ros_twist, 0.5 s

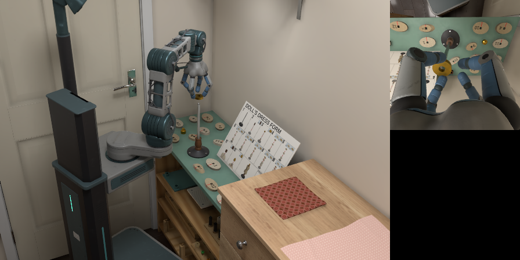R 465 -46 314, 0 -1 -100, 91 42 0, 40, tips 0 -38 157, 22 0 152, 0 22 152, -39 0 157. Base. Camera -1000 -1467 1300, 62 60 -50, 70 -71 0

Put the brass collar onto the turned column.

twist: {linear: {x: -0.001, y: -0.002, z: -0.058}, angular: {x: -0.03, y: -0.01, z: 0.00}}
gripper: {position: 0.025}
thumb: {thumb_x: 0.000, thumb_y: 0.000, thumb_z: 0.000}
index: {index_x: 0.000, index_y: 0.000, index_z: 0.000}
middle: {middle_x: 0.000, middle_y: 0.000, middle_z: 0.000}
ring: {ring_x: 0.000, ring_y: 0.000, ring_z: 0.000}
cmd_vel: {linear: {x: 0.000, y: 0.000}, angular: {z: 0.000}}
